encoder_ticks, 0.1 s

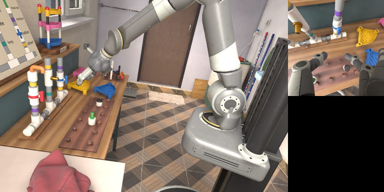R joints -17 19 -17 114 19 16 63, 695 16 159, 58 1 -81, 7 -100 3, 53, tips 0 -39 176, 30 124 157, 0 37 178, -30 123 158. Torso joints 646. Base. Camera 122 792 544, 29 -86 -42, -91 -38 15
1858,2259,1849,3348,2260,2225,2766,53,0,-39,176,30,124,157,0,37,178,-30,123,158,646,0,0,2048

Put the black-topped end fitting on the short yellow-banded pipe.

1920,2267,1890,3400,2314,2156,2752,53,0,-40,175,30,124,157,0,37,177,-30,125,157,646,0,0,2048
